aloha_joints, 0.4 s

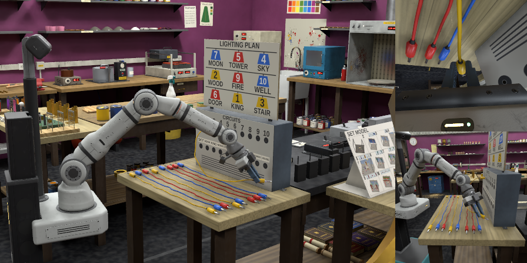R joints 17 42 78 -13 25 35, 782 -242 923, 52 -26 -82, 63 76 16, 16. Torso joints 416. Base. Camera -300 -2013 1587, 40 89 -22, 91 -41 0
[0.295, 0.729, 1.368, -0.220, 0.444, 0.612, 0.15, 0.416, 0.000, 0.000, 0.000]

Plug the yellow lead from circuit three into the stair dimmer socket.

[0.311, 0.587, 1.508, 0.104, 0.445, 0.029, 0.00, 0.416, 0.000, 0.000, 0.000]
